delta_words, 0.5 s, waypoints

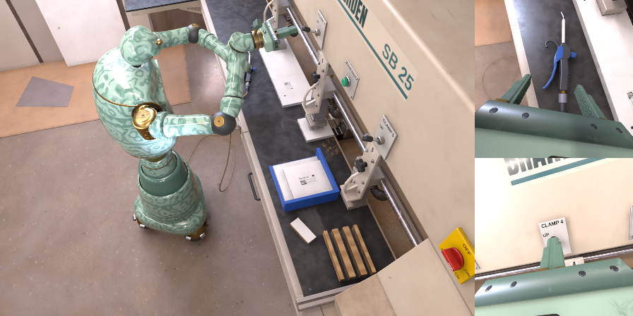R 171 872 1182, 97 -12 23, 23 1 -97, 0. L -36 1385 1541, 13 82 56, 97 0 -22, 85. Base. Camera 2379, -3 82 58, 100 4 0

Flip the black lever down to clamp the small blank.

R right 36 down 6 away 10 tipaway 1 tipright 3 L right 0 B500500500
